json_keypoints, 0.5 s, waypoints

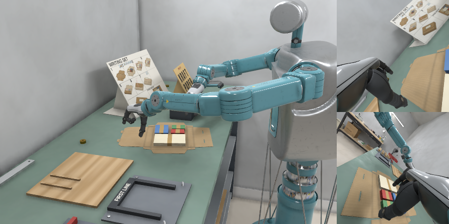R 491 16 80, 13 32 -94, 34 88 34, 51, tips 15 2 125, 15 92 126, 6 44 75. L 699 219 80, 31 -15 -94, -84 42 -34, 52, tips 15 -1 125, 15 -93 126, 6 -44 74. Base. Camera 336 1349 583, 18 -92 -35, -98 -19 -1
{"right": {"points": [475.6, -21.7, 192.4, 478.6, -14.8, 67.5, 503.0, 47.3, 91.7], "thumb": [15.4, 1.9, 124.6], "index": [15.3, 91.9, 125.7], "middle": [6.1, 43.9, 74.8]}, "left": {"points": [662.5, 237.6, 192.8, 668.8, 234.4, 67.7, 729.6, 204.1, 92.5], "thumb": [15.1, -0.8, 124.7], "index": [14.9, -92.6, 125.6], "middle": [6.1, -43.7, 74.2]}, "base": [0.0, 0.0, 0.000]}

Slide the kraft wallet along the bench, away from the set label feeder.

{"right": {"points": [475.5, -21.6, 157.4, 478.8, -14.1, 32.8, 502.6, 46.7, 56.4], "thumb": [15.4, 2.5, 124.6], "index": [15.3, 91.3, 124.7], "middle": [6.1, 43.9, 74.7]}, "left": {"points": [662.5, 237.6, 158.0, 675.0, 231.3, 35.4, 723.4, 207.2, 55.1], "thumb": [15.2, -13.6, 124.5], "index": [15.2, -78.1, 125.4], "middle": [6.2, -42.7, 73.0]}, "base": [0.0, 0.2, 0.000]}
